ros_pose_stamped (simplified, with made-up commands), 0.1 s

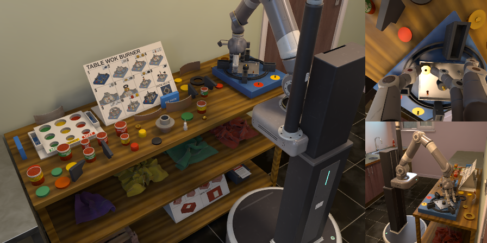R 573 -78 87, 0 1 -100, 75 -66 0, 20, tips 0 -23 175, 30 103 174, 0 20 178, -30 103 174. Base. Camera -755 1002 1010, 70 -39 -60, -51 -86 -4
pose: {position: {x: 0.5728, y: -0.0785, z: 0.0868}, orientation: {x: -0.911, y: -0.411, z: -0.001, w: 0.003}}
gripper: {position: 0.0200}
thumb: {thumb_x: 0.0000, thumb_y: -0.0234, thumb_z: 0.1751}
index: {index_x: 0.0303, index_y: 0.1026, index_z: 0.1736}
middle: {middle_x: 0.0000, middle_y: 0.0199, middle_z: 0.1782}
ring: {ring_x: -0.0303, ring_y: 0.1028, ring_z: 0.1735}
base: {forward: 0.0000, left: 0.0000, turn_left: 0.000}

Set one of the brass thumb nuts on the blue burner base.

pose: {position: {x: 0.5728, y: -0.0785, z: 0.0848}, orientation: {x: -0.911, y: -0.411, z: -0.001, w: 0.002}}
gripper: {position: 0.0055}
thumb: {thumb_x: 0.0000, thumb_y: -0.0153, thumb_z: 0.1724}
index: {index_x: 0.0303, index_y: 0.1082, index_z: 0.1695}
middle: {middle_x: 0.0000, middle_y: 0.0090, middle_z: 0.1746}
ring: {ring_x: -0.0303, ring_y: 0.1077, ring_z: 0.1702}
base: {forward: -0.0001, left: 0.0000, turn_left: 0.000}
